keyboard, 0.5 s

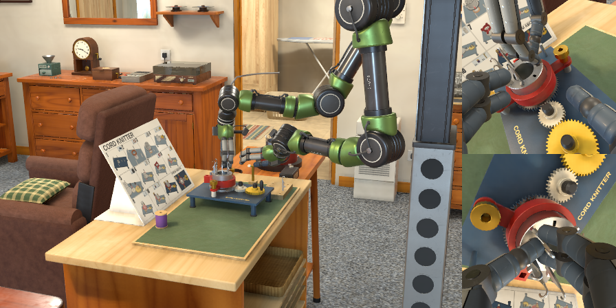R -27 647 2118, 1 95 -32, 23 -32 -92, 0, tips 0 -4 143, 12 8 148, -12 4 146. L 58 622 2056, -71 40 58, 70 46 54, 52, tips 0 35 146, 12 -34 147, -12 -34 147. Base. Camera 795, 0 28 96, 100 1 0

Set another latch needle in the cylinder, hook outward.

R> a6 r1 w2 q11 thumb 0 -2 1 index 0 -2 0
